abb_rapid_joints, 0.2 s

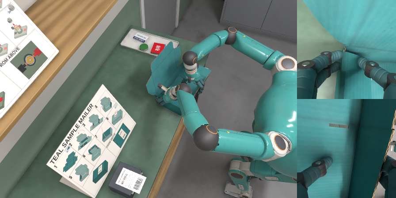R joints 123 48 -72 89 -73 99 70, 503 -55 25, -19 1 -98, -98 1 19, 51, tips 0 -33 145, 12 36 147, -12 35 147. L joints 151 63 -115 105 -97 44 -16, 641 89 66, 56 -23 -80, -15 -97 17, 27, tips 0 28 145, 12 -14 147, -12 -17 148. Torso joints 302. Base. Camera 338 827 1199, 26 -51 -82, -91 -41 -4
T_ROB_R: MoveAbsJ [122.9,48.4,-72.0,88.8,-72.8,98.8,70.3], vmax, fine, tool0;
T_ROB_R: g_MoveTo 50.8;
T_ROB_R: Set_thumb [0.0,-32.6,144.9];
T_ROB_R: Set_index [11.5,36.0,147.0];
T_ROB_R: Set_middle [-11.5,34.6,146.9];
T_ROB_L: MoveAbsJ [151.3,63.5,-115.4,105.2,-96.8,43.5,-16.4], vmax, fine, tool0;
T_ROB_L: g_MoveTo 26.9;
T_ROB_L: Set_thumb [0.0,28.3,144.6];
T_ROB_L: Set_index [11.5,-14.5,146.9];
T_ROB_L: Set_middle [-11.5,-17.0,147.7];
Set_torso [302.2];
Set_base [0.0,0.0,0.0];

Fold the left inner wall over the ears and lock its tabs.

T_ROB_R: MoveAbsJ [121.6,47.7,-72.6,87.8,-72.3,98.6,69.1], vmax, fine, tool0;
T_ROB_R: g_MoveTo 56.6;
T_ROB_R: Set_thumb [0.0,-39.6,146.9];
T_ROB_R: Set_index [11.5,34.0,146.0];
T_ROB_R: Set_middle [-11.5,35.0,146.9];
T_ROB_L: MoveAbsJ [150.1,61.6,-114.4,105.6,-100.7,46.5,-13.8], vmax, fine, tool0;
T_ROB_L: g_MoveTo 24.4;
T_ROB_L: Set_thumb [0.0,30.8,145.0];
T_ROB_L: Set_index [11.5,-10.6,145.6];
T_ROB_L: Set_middle [-11.5,-10.0,145.7];
Set_base [0.0,0.1,0.0];
